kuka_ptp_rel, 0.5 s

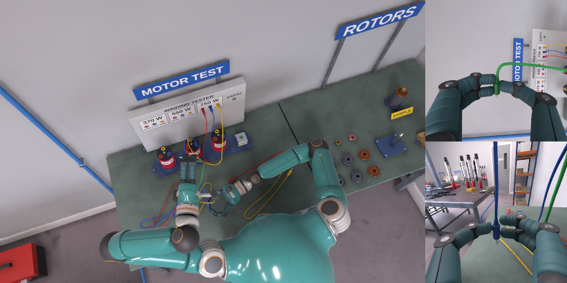R joints 89 41 -81 121 131 -5 26, 288 182 139, -25 96 -13, 97 25 -1, 11, tips 0 -14 129, 12 13 131, -12 14 131. L joints 153 92 -34 125 -87 93 -120, 320 192 645, 94 -33 -9, -9 2 -100, 4, tips 0 12 130, 12 -7 130, -12 -10 131. Torso joints 394. Base. Camera -72 202 1548, 42 -9 -90, -30 -95 -5

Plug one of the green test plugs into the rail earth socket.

R: GRIP(0.0)
R: SET_thumb({thumb_x 0.0, thumb_y 3.9, thumb_z -2.3})
R: SET_index({index_x 0.0, index_y -4.9, index_z -2.4})
R: SET_middle({middle_x 0.0, middle_y -4.6, middle_z -2.5})
L: GRIP(0.0)
